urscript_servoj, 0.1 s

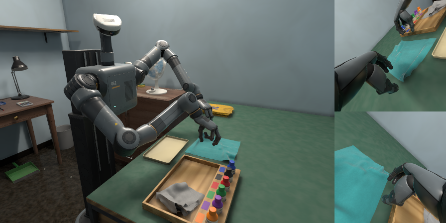R joints 47 15 -57 99 13 -95 72, 561 73 90, 1 0 -100, 100 -4 1, 46, tips 17 15 124, 26 78 124, 6 78 124, -13 40 67. L joints -25 126 -2 128 131 -1 -27, 479 324 90, 14 -10 -99, -84 52 -17, 46, tips 16 -15 124, 26 -78 125, 6 -77 125, -13 -40 67. Torso joints 596. Base. Camera 729 -789 536, -39 86 -33, 91 41 0
servoj([0.8255, 0.2586, -0.9977, 1.7250, 0.2197, -1.6555, 1.2641]) # right
rq_move(133) # right
set_thumb([0.017, 0.015, 0.124]) # right
set_index([0.026, 0.078, 0.124]) # right
set_middle([0.006, 0.078, 0.124]) # right
set_ring([-0.013, 0.040, 0.067]) # right
servoj([-0.4343, 2.1927, -0.0319, 2.2262, 2.2905, -0.0123, -0.4685]) # left
rq_move(133) # left
set_thumb([0.016, -0.015, 0.124]) # left
set_index([0.026, -0.078, 0.125]) # left
set_middle([0.006, -0.077, 0.125]) # left
set_ring([-0.013, -0.040, 0.067]) # left
set_torso([0.596])
set_base([0.000, 0.000, 0.0000])

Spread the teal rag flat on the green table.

servoj([0.8488, 0.2548, -0.9978, 1.7018, 0.2319, -1.6718, 1.2934]) # right
set_thumb([0.017, 0.016, 0.124]) # right
set_index([0.026, 0.077, 0.125]) # right
set_middle([0.006, 0.078, 0.125]) # right
servoj([-0.4146, 2.1918, -0.0448, 2.2264, 2.2927, -0.0202, -0.4688]) # left
set_index([0.027, -0.078, 0.124]) # left
set_middle([0.006, -0.078, 0.124]) # left
set_torso([0.595])
set_base([0.000, 0.000, 0.0004])
